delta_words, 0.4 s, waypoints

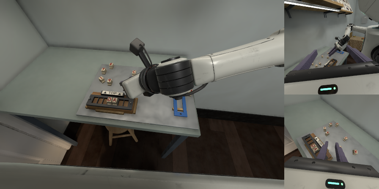R -55 330 306, -45 68 59, 80 1 60, 31. L -280 95 125, 84 18 51, 52 -6 -85, 128. Base. Camera 443, 0 80 59, 100 0 0

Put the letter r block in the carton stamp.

R right 34 down 1 away 32 cw 25 open 3 L right 0
